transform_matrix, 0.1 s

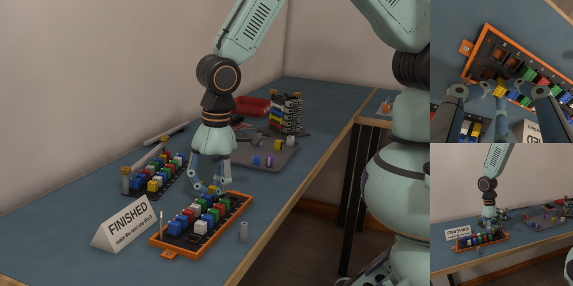R 344 308 43, 0 0 -100, -4 100 0, 17, tips 0 -17 146, 14 8 146, -15 8 146. Base. Camera -42 1105 465, 41 -85 -34, -89 -45 5
matrix: -0.999 -0.038 0.004 0.344 -0.038 0.999 0.001 0.308 -0.004 0.000 -1.000 0.043; gripper: 0.017; thumb: 0.000 -0.017 0.146; index: 0.014 0.008 0.146; middle: -0.015 0.008 0.146
base: 0.000 0.000 0.000

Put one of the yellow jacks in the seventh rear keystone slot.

matrix: -0.999 -0.037 0.003 0.344 -0.037 0.999 0.000 0.308 -0.003 0.000 -1.000 0.037; gripper: 0.002; thumb: 0.000 -0.011 0.143; index: 0.003 0.002 0.141; middle: -0.004 0.003 0.142
